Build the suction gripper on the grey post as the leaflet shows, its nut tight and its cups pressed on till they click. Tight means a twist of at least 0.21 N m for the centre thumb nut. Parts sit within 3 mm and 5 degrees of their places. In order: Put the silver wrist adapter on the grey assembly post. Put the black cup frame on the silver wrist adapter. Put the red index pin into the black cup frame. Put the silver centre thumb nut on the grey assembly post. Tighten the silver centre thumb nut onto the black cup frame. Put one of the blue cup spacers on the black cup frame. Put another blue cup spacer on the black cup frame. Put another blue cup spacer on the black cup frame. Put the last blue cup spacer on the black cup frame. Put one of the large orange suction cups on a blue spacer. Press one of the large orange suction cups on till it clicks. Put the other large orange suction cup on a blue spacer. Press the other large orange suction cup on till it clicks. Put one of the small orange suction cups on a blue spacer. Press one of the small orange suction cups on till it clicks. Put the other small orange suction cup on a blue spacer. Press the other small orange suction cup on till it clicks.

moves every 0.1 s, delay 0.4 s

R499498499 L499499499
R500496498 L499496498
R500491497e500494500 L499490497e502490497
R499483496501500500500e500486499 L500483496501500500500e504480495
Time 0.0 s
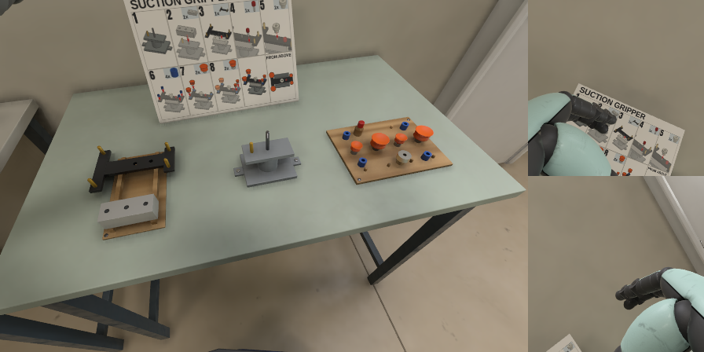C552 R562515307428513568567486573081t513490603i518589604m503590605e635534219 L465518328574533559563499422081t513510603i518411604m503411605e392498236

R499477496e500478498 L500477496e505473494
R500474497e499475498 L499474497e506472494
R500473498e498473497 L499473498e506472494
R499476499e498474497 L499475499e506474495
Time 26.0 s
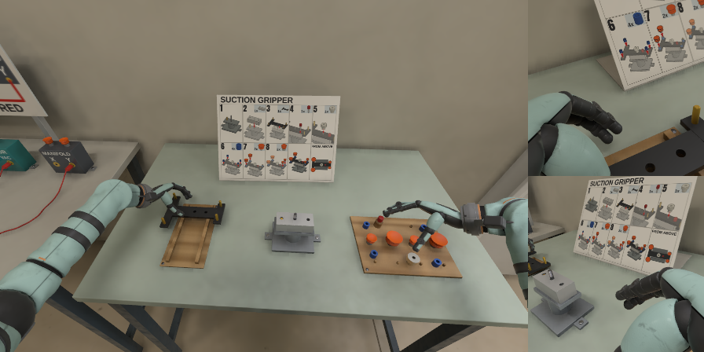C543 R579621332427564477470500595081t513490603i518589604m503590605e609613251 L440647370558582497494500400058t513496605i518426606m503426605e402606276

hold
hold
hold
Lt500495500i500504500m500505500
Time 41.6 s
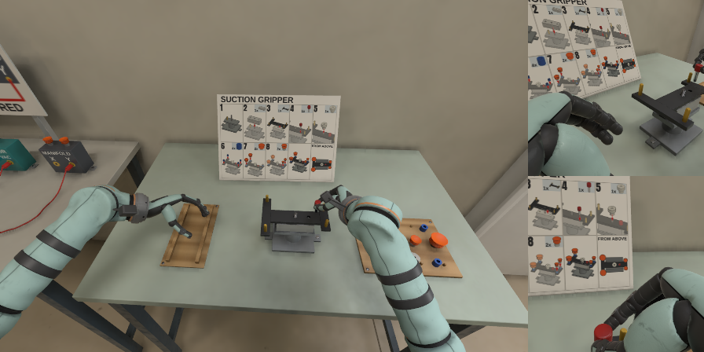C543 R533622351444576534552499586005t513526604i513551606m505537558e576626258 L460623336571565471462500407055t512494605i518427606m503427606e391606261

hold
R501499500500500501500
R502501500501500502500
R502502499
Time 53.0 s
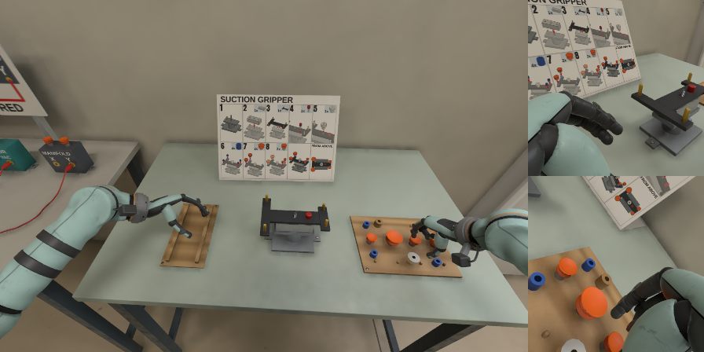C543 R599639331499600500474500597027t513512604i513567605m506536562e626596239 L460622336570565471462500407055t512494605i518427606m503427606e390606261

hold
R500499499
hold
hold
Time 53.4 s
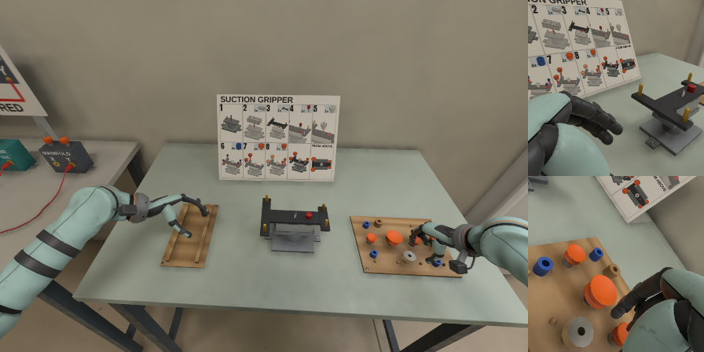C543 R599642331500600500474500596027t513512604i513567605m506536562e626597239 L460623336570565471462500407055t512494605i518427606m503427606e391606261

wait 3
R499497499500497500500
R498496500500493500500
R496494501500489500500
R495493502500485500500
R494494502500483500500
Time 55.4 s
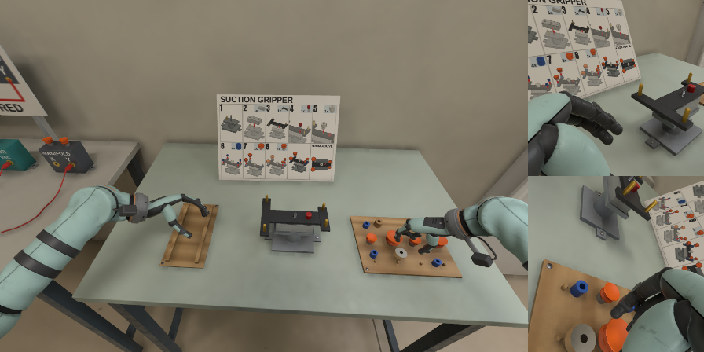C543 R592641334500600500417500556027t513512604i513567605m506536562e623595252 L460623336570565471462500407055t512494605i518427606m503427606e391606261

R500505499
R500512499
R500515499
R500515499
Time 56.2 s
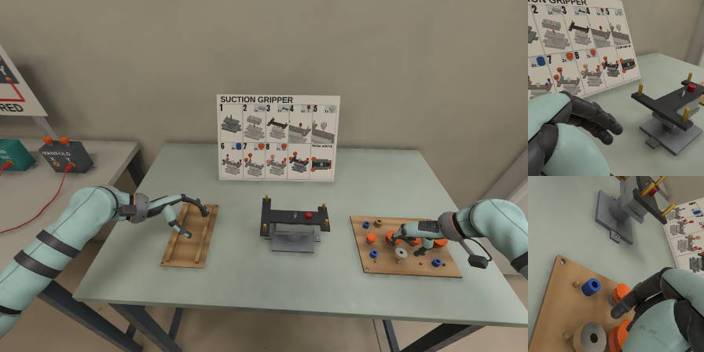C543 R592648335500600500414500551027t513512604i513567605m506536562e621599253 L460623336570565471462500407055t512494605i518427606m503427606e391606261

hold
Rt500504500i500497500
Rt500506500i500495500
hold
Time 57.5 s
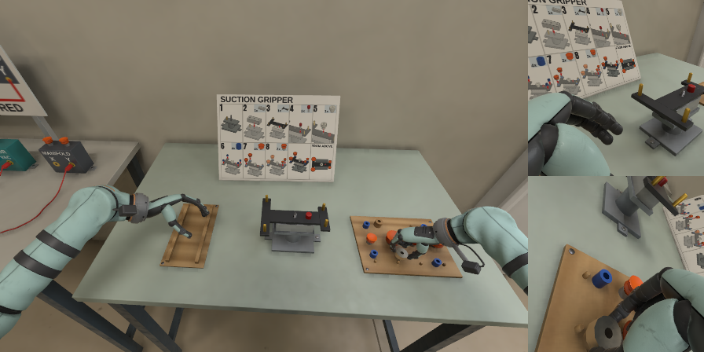C543 R592652335500600500414500551015t513520604i513558605m506536562e620600253 L460623336570565471462500407055t512494605i518427606m503427606e391606261

Rt501509498i501492498
Rm500500497
hold
Rm500500497
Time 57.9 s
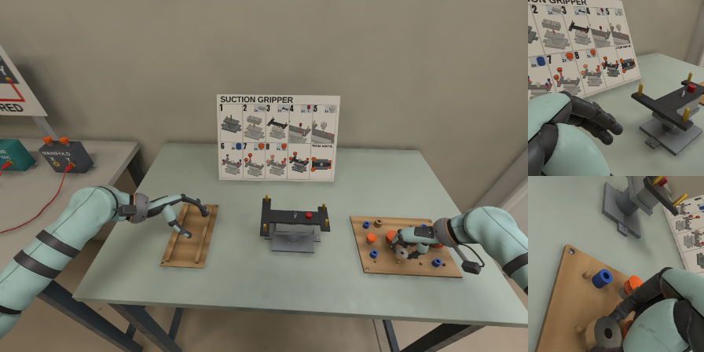C543 R592652335500600500414500551014t513520604i513557605m506537561e620600253 L460623336570565471462500407055t512494605i518427606m503427606e391606261

hold
R500497499m500500497
R499489499
R497480500500499500500
R489471502500496500500m500501498
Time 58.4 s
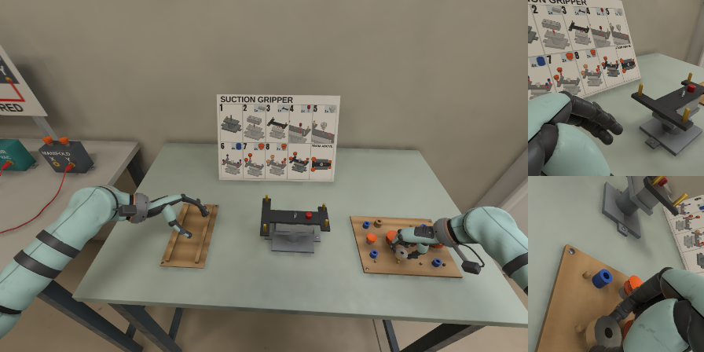C543 R592652335500600500414500551013t513521604i513557605m506537557e620600253 L460623336570565471462500407055t512494605i518427606m503427606e391606261

R479465505500492500500e500490514
R470462507500488500500
R463461508500486500500
R458465509500485500500
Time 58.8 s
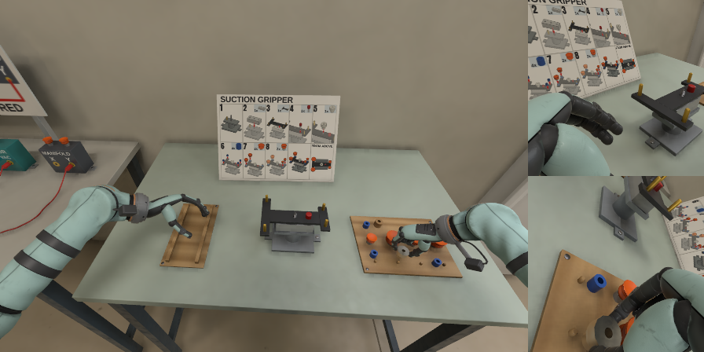C543 R591646335500600500413500550013t513521604i513557605m506537554e622597255 L460623336570565471462500407055t512494605i518427606m503427606e390606261

R454470510500485501500
R452477511499485501500
R450482512500484500500
R448486512500485500500
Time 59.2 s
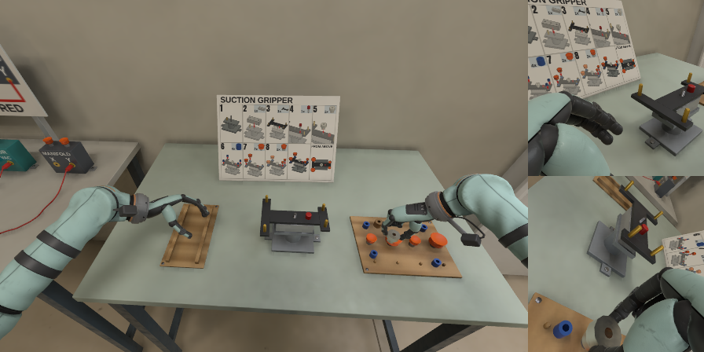C543 R579632338501600500407500536014t513521604i513557605m506538553e620593262 L460623336570565471462500407055t512494605i518427606m503427606e391606261

R447490512500486500500
R447492512500486501500
R447493511501486501500
R449496511501486500500
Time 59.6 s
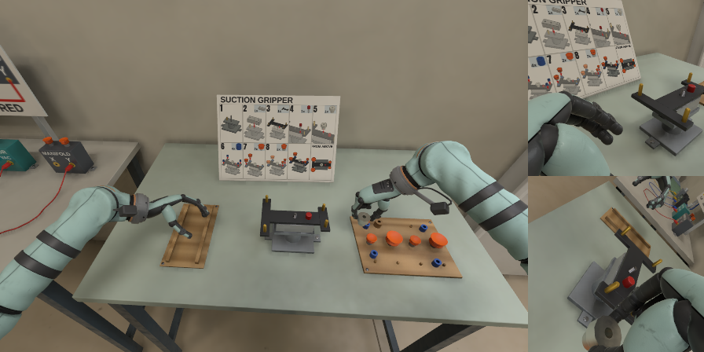C543 R558622343500600500401500513014t513521604i513557605m506538553e611589278 L460623336570565471462500407055t512494605i518427606m503427606e391606261

R455501510501488500500
R472509506501493500500
R490515501501497500500
R500510499
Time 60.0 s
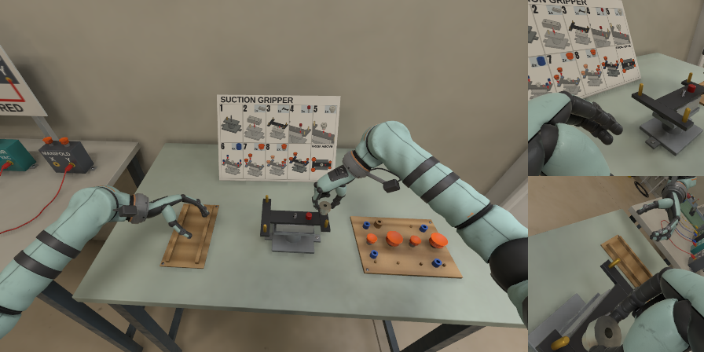C543 R535619348500600499400500491014t513521604i513557605m506538553e595587292 L460623336570565471462500407055t512494605i518427606m503427606e391606261

hold
hold
hold
R499500499500500501500
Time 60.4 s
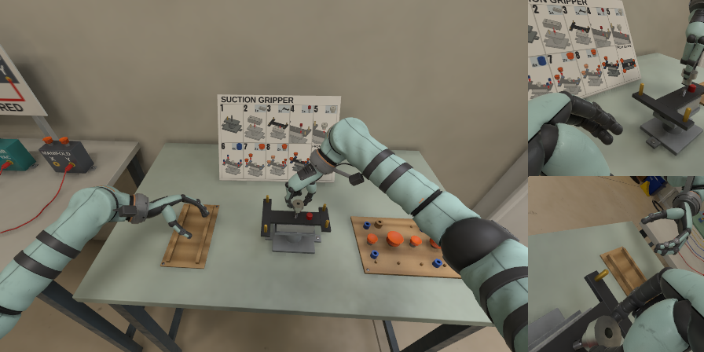C543 R522624351501600499402501478014t513521604i513557605m506538553e582587298 L460623336571565471462500407055t512494605i518427606m503427606e391606260

R498501499500500502500
R499501499500500502500
R501502499
R501503499
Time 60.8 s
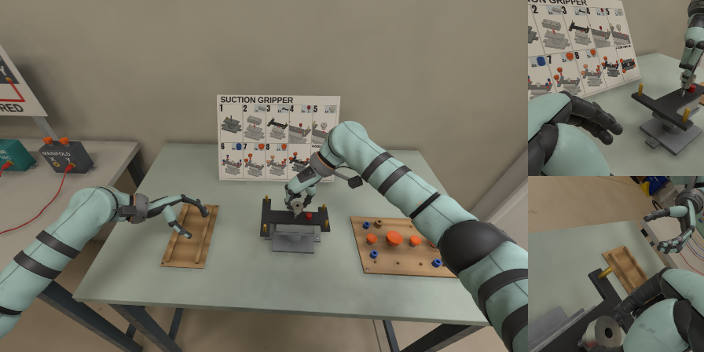C543 R521624351500600500402500478014t513521604i513557605m506538553e581587298 L460623336571565471462500407055t512494605i518427606m503427606e391606261

R501503499
R501504498
R501505498
hold
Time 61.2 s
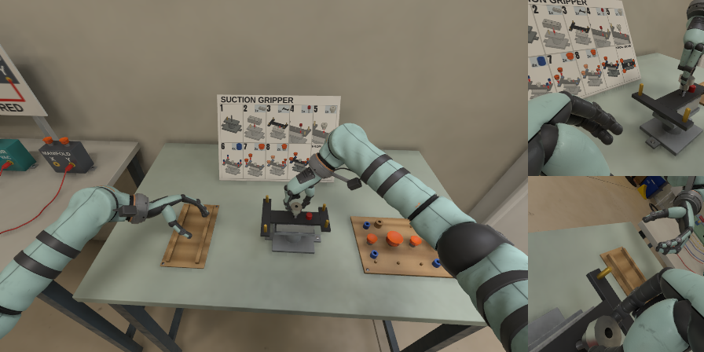C543 R521625351498600500402498478014t513521604i513557605m506538553e581588297 L460623336571565471462500407055t512494605i518427606m503427606e391606261

R500499499
hold
hold
R500499499500508500500t500504499i500496499
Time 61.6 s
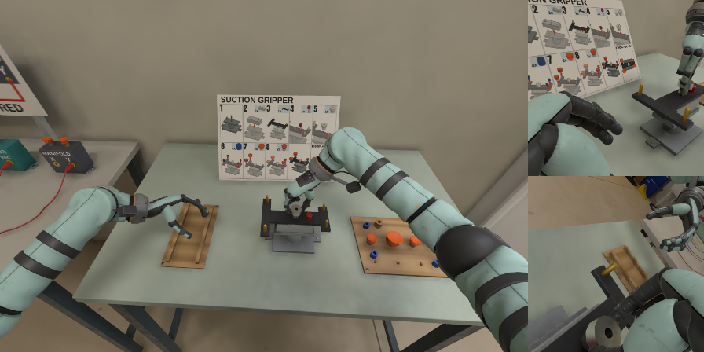C543 R521628351498600500402498478014t513521604i513557605m506538553e581589297 L460623336571565471462500407055t512494605i518427606m503427606e391606261

R500499499500518500500t499500500i500500501
R501499499500532500500t500501500i500500501e518515485
R501500499500545500500i500499500
R501499499500551500500
R501498498500552501500e513512485
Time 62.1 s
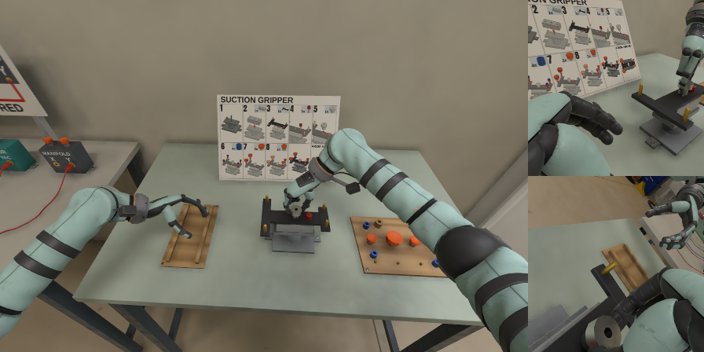C543 R521628351498600500401498483014t513520604i513556605m506538553e581590296 L460623336571565471462500407055t512494605i518427606m503427606e391606261

R500498498500552501500
R499499499500553500500t502503499
R500499499500553500500i500498499
R500498499500553500500t502504499e468518501
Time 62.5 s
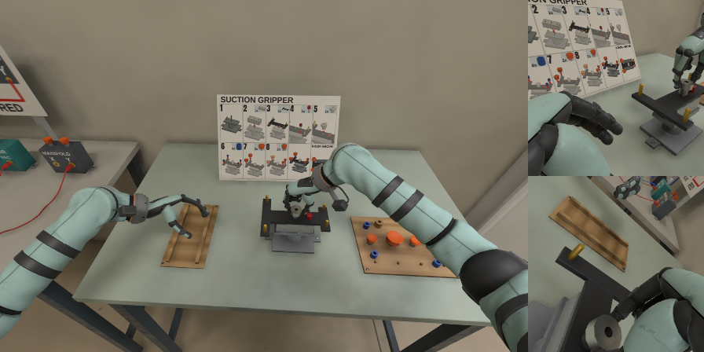C543 R521628351500600499414500552016t512519604i513557606m506538553e591597288 L460623336571565471462500407055t512494605i518427606m503427606e391606261

R500499499500553499500
R500498500500553499500t501503500i500497499m500499510
R500498499500553498500t501510498i501489497m500499508e444510501
R500498499500548498500t502512498m500500504
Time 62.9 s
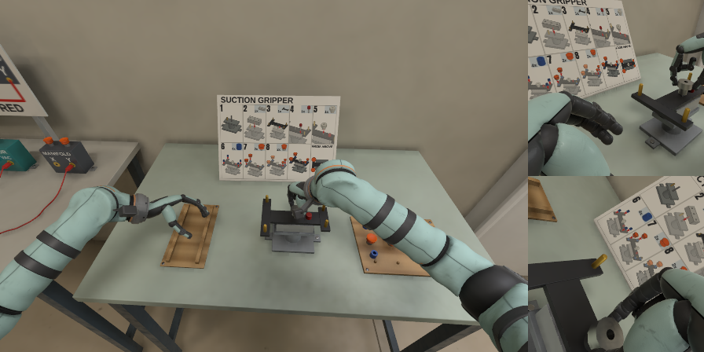C543 R521628351498600499477500597016t512519604i513557605m506538553e584603287 L460623336571565471462500407055t512494605i518427606m503427606e391606261

R500497498501522497500t501504499i501497499m500501496
R501497497501493497500t501499500i500502500m500500496e509496504
R502497498500469498500t501497500i500502500m500500497
R502498499499453499500t501496500i500502500m500500497 L502498498500500500500
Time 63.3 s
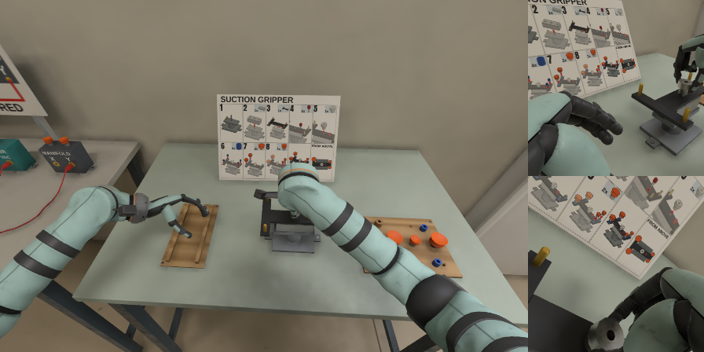C543 R521628351497600500553502585014t512519604i512556605m506536560e561609286 L460623336571565471462500407055t512494605i518427606m503427606e391606261

R502498498499446500500t500496500i500503500m500501497
R502498498499444500500i500504500m500500501 L501498499
R501498499499444500500t500499500
R501498500499445501500m500499504
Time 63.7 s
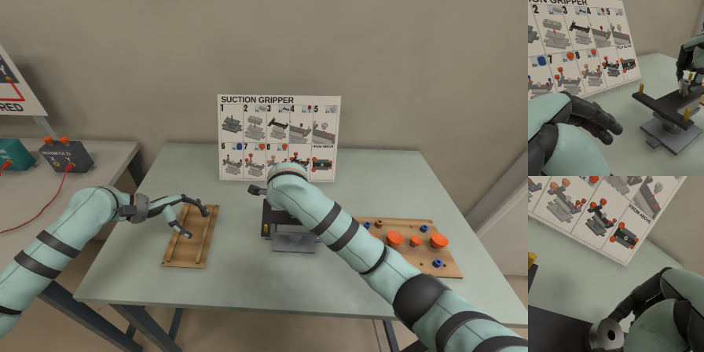C543 R521628351500600501545499590016t512519604i513558605m506537556e569607287 L460623336571565471462500407055t512494605i518427606m503427606e392606261

R501498500499445502500m500500505
R502498500500444502500m500500505
R502498500500445501500i500501500
R501497500500445501500m499500503
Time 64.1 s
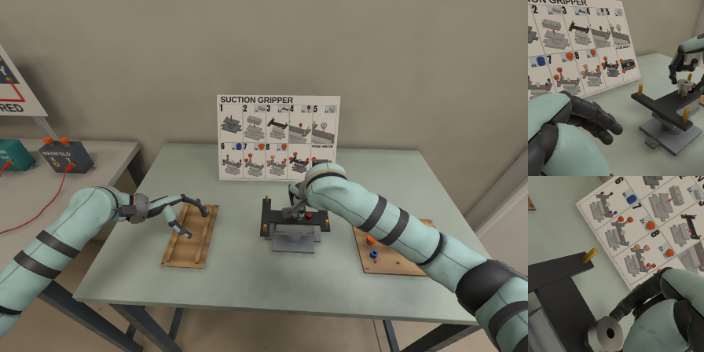C543 R521628351502600500455501589022t512515604i512562605m506537556e592596288 L460623336571565471462500407055t512494605i518427606m503427606e391606261

R500497500499445501500e466488522
R500498500499445501500
R499498499499444500500
R499497499500449500500t500502500i500498500
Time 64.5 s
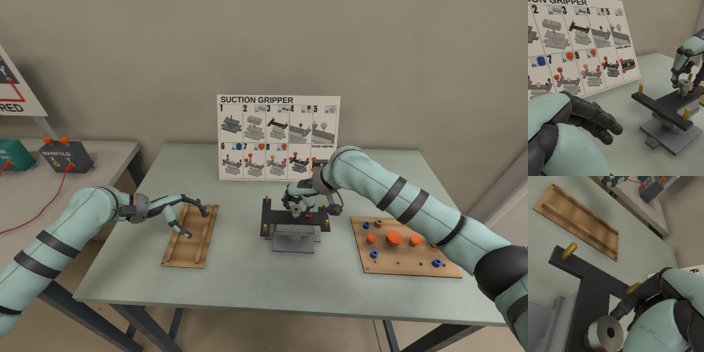C543 R521628351501600500407501537022t512515604i512563605m506537561e592591291 L460623336571565471462500407055t512494605i518427606m503427606e391606261

R500496498500475500500t500504500i500496500
R500497497500505500500
R502499498500531500500t500504500i500496500
R503499498500547500500t500499500i500501500
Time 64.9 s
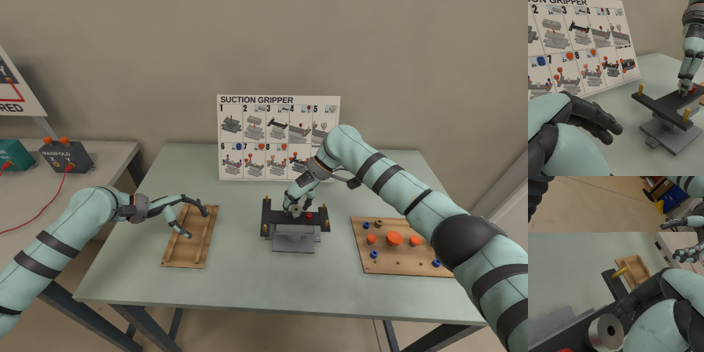C543 R521628351500600500415500448022t512516604i513564605m505537562e570581302 L460623336571565471462500407055t512494605i518427606m503427606e391606261

R503499498500554500500t501510498i501491498m500500499
R501498499501555501500t502523493i503478493m500500497
R500498499501554501500t504535485i505465484
R500498500501555501500t505535483i506464482m500500497e520509485
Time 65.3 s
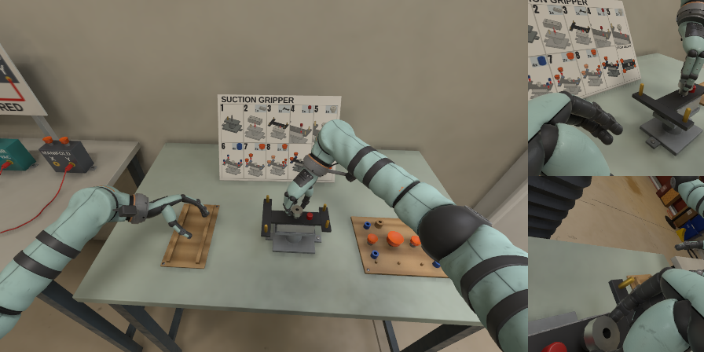C543 R521628351500600500410500456017t512518604i513560605m505537562e576584300 L460623336571564471462500407055t512494605i518427606m503427606e391606260

R500498499501555501500t505535483i506464482m500500497
R500498499501555501500t505534484i504467484
R500498500501555501500t504529488i504472488m501500497
R500498500501555500500t504522492i503478492
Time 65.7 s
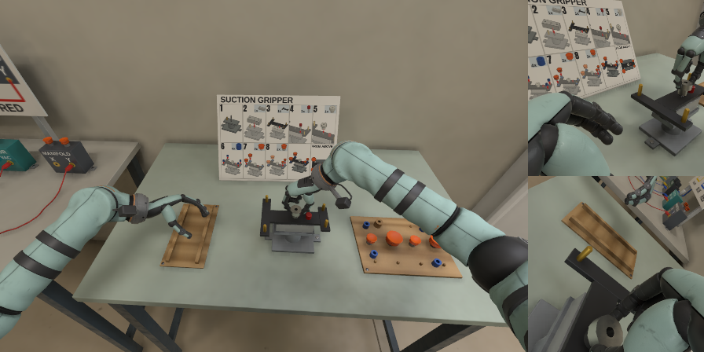C543 R521628351501600500410501545011t512523603i514558605m505537560e594590291 L460623336571565471462500407055t512494605i518427606m503427606e391606261

R500498500501555500500t503515496i501485496m500500498e460518505
R500498500501555499500t503510497i501490497m500500498
R500498500501555499500t502508498i500493498m500500498
R500498500501551498500t501506499i500495499
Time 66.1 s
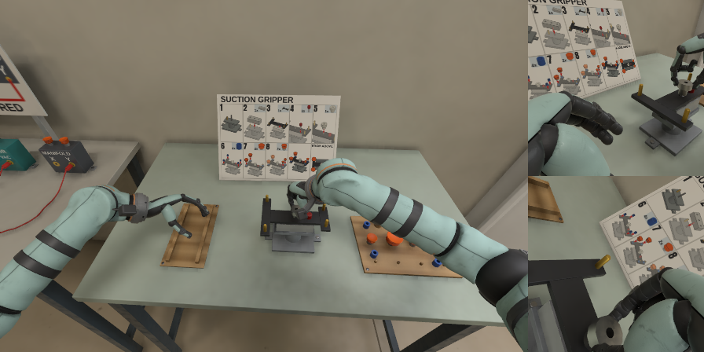C543 R521628351500600499463501593011t512523604i514557605m505537557e592594290 L460622336571565471462500407055t512494605i518427606m503427606e391606261

R500499499500532498500t502505499i500497499m500501499
R500499498t502511498i500494499m500501500
Rt503516496i501488497
R502499499500500499500t504521494i503481494
